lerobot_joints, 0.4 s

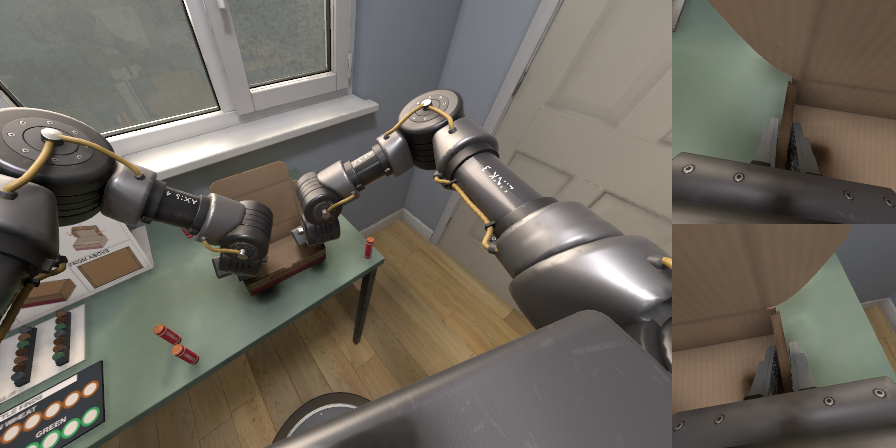R joints 93 12 -119 104 -60 -43 -15, 597 -99 834, 64 2 -77, 21 -97 15, 15. L joints 100 -5 -130 104 -72 -26 30, 547 107 828, 53 23 -82, 19 -97 -14, 15. Torso joints 691. Base. Camera 125 -25 1385, 64 -22 -74, -32 -95 0
{"right_j1.pos": 93.5, "right_j2.pos": 11.5, "right_j3.pos": -119.3, "right_j4.pos": 103.9, "right_j5.pos": -60.3, "right_j6.pos": -43.0, "right_j7.pos": -15.0, "right_grip.pos": 14, "left_j1.pos": 100.2, "left_j2.pos": -4.7, "left_j3.pos": -129.7, "left_j4.pos": 104.5, "left_j5.pos": -72.2, "left_j6.pos": -26.1, "left_j7.pos": 29.8, "left_grip.pos": 14, "t1.pos": 690.8, "forward.pos": 0.0, "left.pos": 0.0, "turn_left.pos": 0.0}

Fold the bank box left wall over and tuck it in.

{"right_j1.pos": 93.5, "right_j2.pos": 14.4, "right_j3.pos": -118.0, "right_j4.pos": 103.3, "right_j5.pos": -55.1, "right_j6.pos": -40.7, "right_j7.pos": -19.7, "right_grip.pos": 23, "left_j1.pos": 101.2, "left_j2.pos": -1.1, "left_j3.pos": -128.3, "left_j4.pos": 106.3, "left_j5.pos": -69.4, "left_j6.pos": -27.8, "left_j7.pos": 29.1, "left_grip.pos": 27, "t1.pos": 690.8, "forward.pos": 0.0, "left.pos": 0.0, "turn_left.pos": 0.0}
